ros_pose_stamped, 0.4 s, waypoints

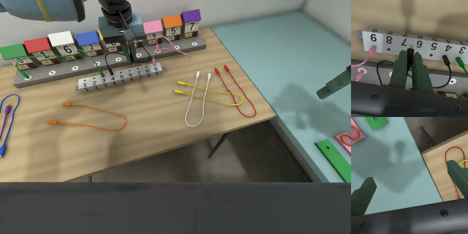R 428 -391 185, 8 1 -100, -7 100 1, 110. L 633 148 116, 10 3 -99, -23 97 1, 10. Base. Head 0 60. Camera 213 0 443, 50 0 -87, 0 -100 0
right_pose: {position: {x: 0.4278, y: -0.3909, z: 0.1847}, orientation: {x: -0.037, y: 0.999, z: 0.004, w: 0.038}}
right_gripper: {position: 0.1100}
left_pose: {position: {x: 0.6329, y: 0.1482, z: 0.1163}, orientation: {x: -0.116, y: 0.992, z: 0.011, w: 0.051}}
left_gripper: {position: 0.0097}
base: {forward: 0.0000, left: 0.0000, turn_left: 0.000}
head: {pan: 0.001, tilt: 1.052}

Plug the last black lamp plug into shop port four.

right_pose: {position: {x: 0.4278, y: -0.3909, z: 0.1848}, orientation: {x: -0.037, y: 0.999, z: 0.004, w: 0.038}}
left_pose: {position: {x: 0.7251, y: 0.1519, z: 0.1204}, orientation: {x: -0.142, y: 0.946, z: 0.048, w: 0.287}}
left_gripper: {position: 0.0000}
base: {forward: 0.0001, left: 0.0000, turn_left: 0.000}
head: {pan: -0.002, tilt: 1.051}
